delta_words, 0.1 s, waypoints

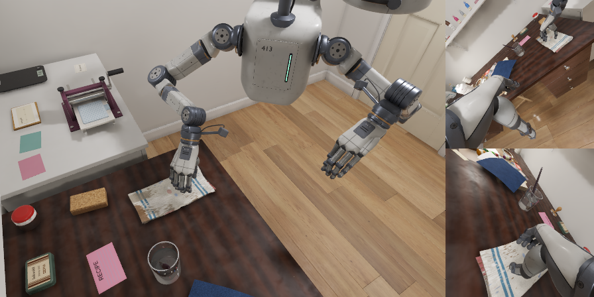R -97 763 603, 1 100 -1, -27 -1 -96, 45, tips 15 16 124, 21 76 126, 4 77 125, -13 77 121, -27 79 110. L 336 590 544, 1 100 0, 87 -1 49, 96, tips 15 12 123, 21 -106 124, 4 -106 125, -13 -107 122, -28 -104 102. Camera 826, 1 71 71, 100 -1 0

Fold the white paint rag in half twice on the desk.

R right 5 down 1 away 17 cw 13 close 1t500501500i500500500m500500500r500500500l500500500 L right 0 tipaway 0
